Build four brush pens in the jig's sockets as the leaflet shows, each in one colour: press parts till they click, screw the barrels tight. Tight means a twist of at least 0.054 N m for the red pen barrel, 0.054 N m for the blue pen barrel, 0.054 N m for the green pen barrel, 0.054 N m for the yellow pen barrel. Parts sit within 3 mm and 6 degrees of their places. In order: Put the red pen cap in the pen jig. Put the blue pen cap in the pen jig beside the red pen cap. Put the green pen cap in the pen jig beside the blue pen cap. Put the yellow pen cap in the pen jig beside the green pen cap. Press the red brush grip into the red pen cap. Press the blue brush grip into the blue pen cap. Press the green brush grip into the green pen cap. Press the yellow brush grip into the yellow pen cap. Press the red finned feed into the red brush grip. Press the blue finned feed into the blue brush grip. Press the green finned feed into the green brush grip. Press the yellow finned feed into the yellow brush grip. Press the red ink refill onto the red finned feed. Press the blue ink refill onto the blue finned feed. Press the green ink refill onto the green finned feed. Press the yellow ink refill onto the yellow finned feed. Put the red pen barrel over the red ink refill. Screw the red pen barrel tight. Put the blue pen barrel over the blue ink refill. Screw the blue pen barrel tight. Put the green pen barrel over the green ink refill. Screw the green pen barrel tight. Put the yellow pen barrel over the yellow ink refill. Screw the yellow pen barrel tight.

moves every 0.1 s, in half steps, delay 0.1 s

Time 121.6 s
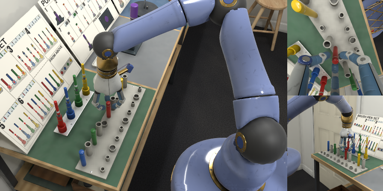C549 R483681396500600501520501402026t500479646i518510646m482510646e558588403

Rt500502500i498499500m502499500
R500502500t500505500i496498500m504498500
hold
Rt500505500i496498500m504498500
Rt500505500i496498500m504498500
Rt500505500i496498500m504498500
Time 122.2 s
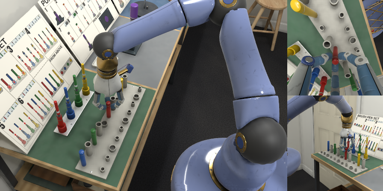C549 R483681396500600501520501402016t500485646i514508647m486508647e558588403

R500496500t500503500i498499500m504497500
R500480500t500502499i496498498m504497498
R498460499t500505497i492495495m508495495
R480436493t500508495i488493493m511494493
R458422483i489494494
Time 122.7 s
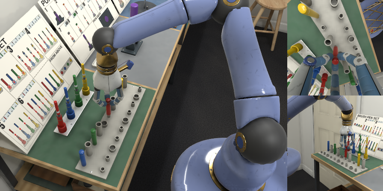C549 R483677396500600501520501402012t500486647i513507647m488507647e559587402

R439418475
R433420470
R427424468
R425428467
R421430466
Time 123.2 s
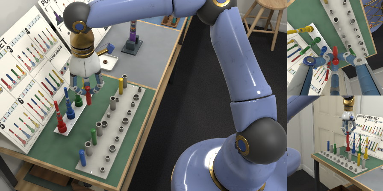C549 R466655389500600500520500402011t500487646i512507646m488506646e549583395

R421432466
R425442467
R434456471
R453480480
R470500487
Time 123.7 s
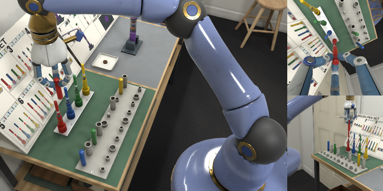C549 R449641381500600500520500402011t500487646i512507646m488506646e530586384

R485506494i490493494m511496494
hold
hold
hold
R503504500
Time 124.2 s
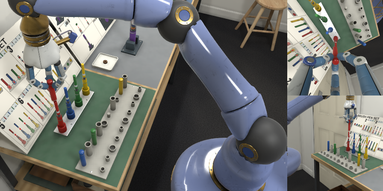C549 R445641379500600500520500402011t500487646i513507646m488507646e526588382

R504506498
R504510498
R503514500
R502524501
R499534502
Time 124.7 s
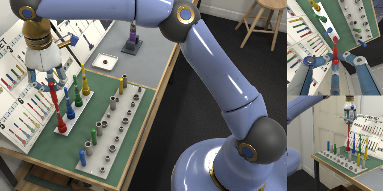C549 R445644379500600500520501402011t500487646i513507646m489507646e527588383

R499540502
R500542500
R500540500
R500538500e499506504
R500532500
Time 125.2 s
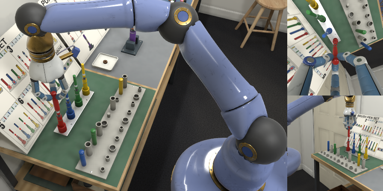C549 R445654379500600501520501402011t500487646i513507646m489507646e526591386

R500522500
R500516500
R500510500
R500506500
R500504500
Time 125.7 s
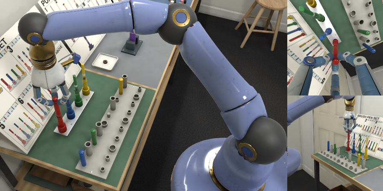C549 R445659379500600500520501402011t500487646i513507646m489507646e526592386

R500504500
hold
hold
R502500501500534500500
R502502501500572500500
R502502501500600500500
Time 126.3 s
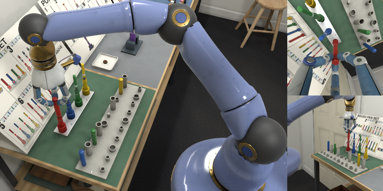C549 R445660379500600500512500401011t500487646i513506646m488507646e526592386

R500502500497612500500i489495494
R500502500499618502500
R502502501500620500500i488497494m508494495
R502502501500620500500e499492492
R502502501500620500500e500500500
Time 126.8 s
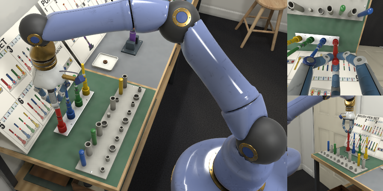C549 R445660379500600500431500427011t500487646i513506646m490508646e526588383

R503502500499620502500
R501502498499620502500i488496494m508493495e500502503
R500502500500620500500
R499502502498620499500e499504502
R500500500499618502500e501502506
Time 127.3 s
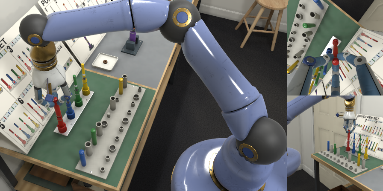C549 R445660379500600500407500537011t500488645i513507646m489508645e526588382

R502502501499620502500e502500504
R501502498500620500500e500502503
R500502500500620500500t501506497m507492495
R500502500500620500500e500500500
R500500500500618500500t501505498i490498496m506494497
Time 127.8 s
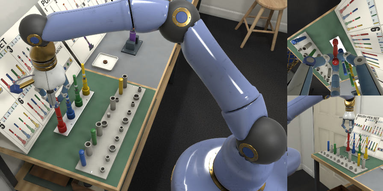C549 R445660379500600500488500599011t500487646i513507646m489507645e526588382

R500502500500606500500t500502499i497499499m502499499e502504504
R500502500500582500500t500500499i501500500m500501500
R502500501500518500500t500499500i501501500m499501500
R500500500500452500500t500499500i501502500m498501500
R500500500500408500500t500498500i502502500m498502500
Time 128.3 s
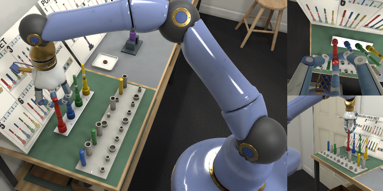C549 R445660379500600500558500581014t500485646i514507646m488508646e526588383

R500498503500388500500t500497500i503502500m497502500
R500498500500382500500i502501500
R500498500500380500500t500497500i501501500m497501500
R500500500500380500500
R499500502500380500500t500498501m498500501
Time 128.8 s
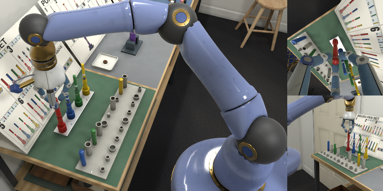C549 R445660379500600500478500597020t500482646i517509646m485510646e526593387

R500500500500380500500i501501501
R500500500501380498500m499500501
R500500500503380500500
R500500500500380500500
R500498500500380500500
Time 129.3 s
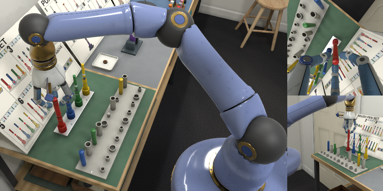C549 R445660379500600500401500515024t500480647i518510647m483510647e526598390

R500498500500380500500
R500500497501380498500
R500500500503380500500
R500500500502380501500
R500500500500382500500t500503500i497498500m503498500
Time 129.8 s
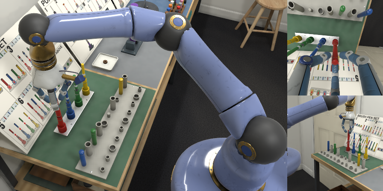C549 R445660379500600500440500420025t500480647i518510647m483510647e526602392

R500500500501394498500t500506500i495497500m505497500
R498500499501412498500i495497500
R500498500500448500500t500506500i495497500m505497500
R501500498500480500500t500506500i495497500m505497500
Rt500502499i497498499m502499499
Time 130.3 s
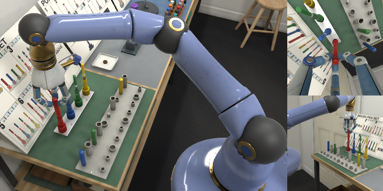C549 R445660379500600500517500401015t500485647i514508647m486508647e525605393

Rt500504497i493496496m506496496
R500500500500506500500t500508495i490494493m511494493
R500500500500536500500t500510495i488494493m512494493
R500500500500570500500
R502500501500596500500t500509496i489494494
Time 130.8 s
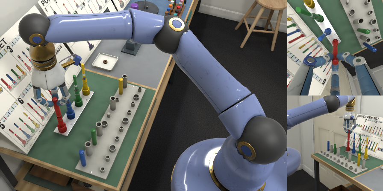C549 R445660379500600500511500401011t500487647i512507647m488507646e525605393

R502500501499612502500
R503500500499618502500
R500500500500620500500e502488494
R500500500500620500500
R500500500499620502500
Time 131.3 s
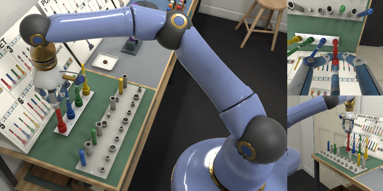C549 R446660379500600500431500427011t500487646i512507647m488507646e526601392

R501500498499620502500
R501502498497620500500
R500500500498620499500
R502500501500620500500
R500502500500620500500
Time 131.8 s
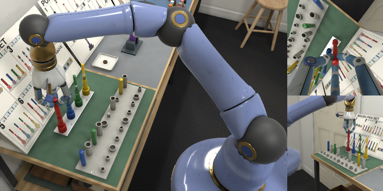C549 R445660379500600500404500527010t500487646i512507647m488507646e526596389

R500502500499620502500
R500500500499620502500
R502502501500620500500
R500502500500620500500m510493494
R500502500500618500500t500506497i491495495m507494496
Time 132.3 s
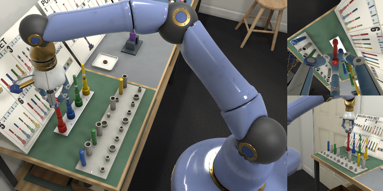C549 R445660379500600500478500598010t500487646i512507647m488507646e526591385

R502502501500606500500t500502499i497498499m503498499
R502500501500582500500t500499500i501500500m500501500
R500500500500520500500t500499500i501501500m499501500
R500502500500452500500t500499500i501502500m498501500
R500500500500406500500t500498500i501502500m498502500
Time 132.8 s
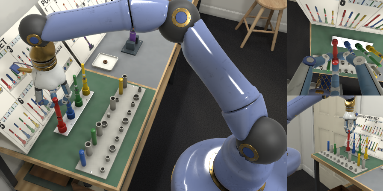C549 R445660379500600500559500581014t500485647i514507647m488508647e526588382

R500498500500388500500t500495500i505503500m495503500
R500498500500380500500t500495500i504502500m496502500
R502500501500380500500
R500500500500380500500
R500498500500380500500
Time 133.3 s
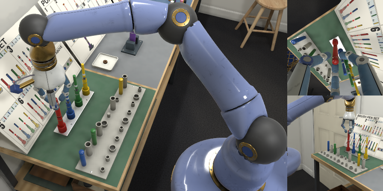C549 R445660379500600500467500594024t500480647i518510647m483510646e526592386

R500498500500380500500
R500500500500380500500
R498500499500382500500
R498500499503380500500
R500500500503380500500
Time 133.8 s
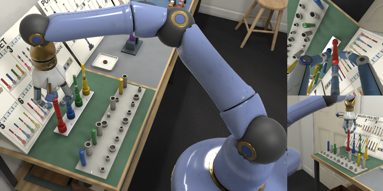C549 R445660379500600499401500516025t500479647i518510647m483510647e526597390

R500500500500380500500
R500500500500382500500
R500498500501380498500
R501498498501378498500
R501500498500382500500t500504500i496498500m502499500
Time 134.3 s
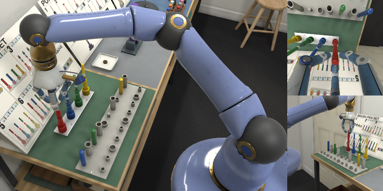C549 R445660379500600500440500420025t500479647i518510647m483510647e526602392

R500500500502394501500t500506500i495497500m504497500
R500500500502414501500i494497499
R500500500500448500500t500506499i494497499m504497500
R500500500500480500500t500506500i495497500m505498500
Rt500501500i499499500m501500500
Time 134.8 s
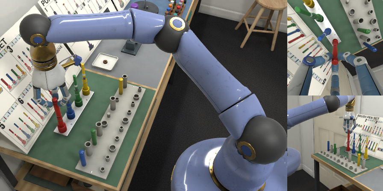C549 R445660379500600500519500402014t500485647i512507647m486508647e525605393

Rt500503498i495497497m505497497
R500500500500506500500t500507496i491494494m509495495
R500500500500534500500t500510495i489493493m511494493
R501500498500568500500
R501500498500596500500m510494494
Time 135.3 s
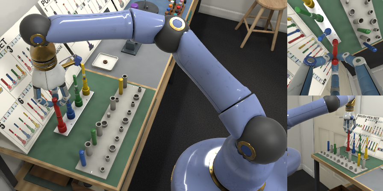C549 R445660379500600500511500401011t500487647i511506646m488507646e526604393

R498500499500612500500i489495494m509494495
R498502499498620499500
R498502499497620500500
R500500500499620502500
R500500500500618500500
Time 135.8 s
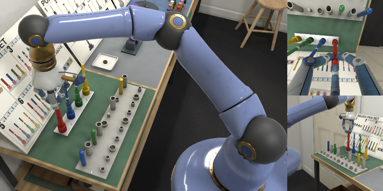C549 R445660379500600500431500428010t500487647i511506646m488507646e526600391

R500502500500620500500
R497502500499620502500
R500502500499620502500
R499500502500620500500
R499502502498620499500
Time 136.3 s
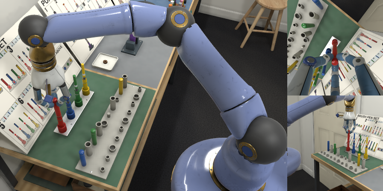C549 R445661379500600500404500526010t500487647i511506646m488507646e526595388

R499502502499620502500
R502502501499620502500
R502502501500620500500m509493495
R499502502500620500500
R499500502500618500500t500506497i492496496m506495497e502492491
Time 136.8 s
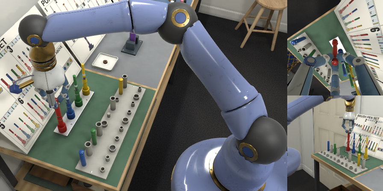C549 R445661379500600500489500599010t500487647i511506646m488507646e526590384

R502502501500606500500t500502499i497499499m502498499
R502502501500584500500t500499500i501500500m500501500
R500500500500518500500t500499500i501501500m499501500
R500500500500452500500t500498500i501501500m498501500
R500500500500408500500t500498500i502501500m498501500
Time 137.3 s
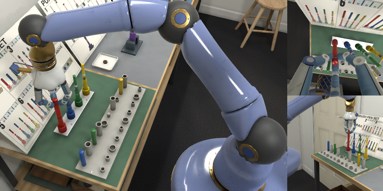C549 R445661379500600500561500579013t500485647i512506647m487508646e526588382

R501500498502388501500t500494500i505503500m496503500
R501500498500380500500m496502500
R502498501500380500500t500497500m498501500
R500498500500378500500
R500498500500380500500
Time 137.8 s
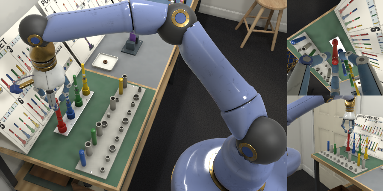C549 R445661379500600500478500598024t500479647i517509647m483510646e526593386

R500500500501380498500
R498500499501380498500
R500500497500380500500
R500500500500382500500
R500500500500380500500
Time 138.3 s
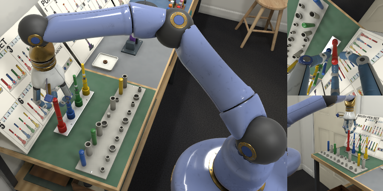C549 R445660379500600500401500515025t500479647i517510647m482510646e526598390

R500500500500380500500
R500500500503380500500
R500498500503380500500
R501500498501380498500
R500500500500382500500t500504500i498499500m502499500
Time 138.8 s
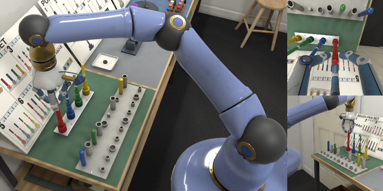C549 R445660379500600500440500420025t500479647i517510647m482510646e525602392

R500500500500394500500t500506500i496497500m504498500
R500500500500412500500t500506500e500502500
R500500500502446501500t500506500i495497500m504498500
Rt500506500i495498500m504497500
Rt500501499i497499499
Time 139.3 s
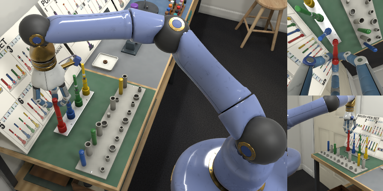C549 R445661379500600500519500402015t500486647i514508647m486508646e525604393

Rt500503498i497498498m502499499
R498500499498506499500t500507496i493496496m506497496
R500500500498534499500t500510495i489494494m510495494
R501500498500568500500t500510495i488493493m510494494
R501500498500596500500
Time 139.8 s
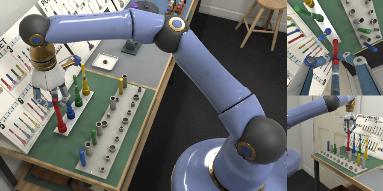C549 R445661379500600500511500401011t500487647i513507647m488508646e525604393

R501500498500612500500
R501500498500620500500i489494494
R501500498499620502500
R500500500499620502500
R500500500497620500500
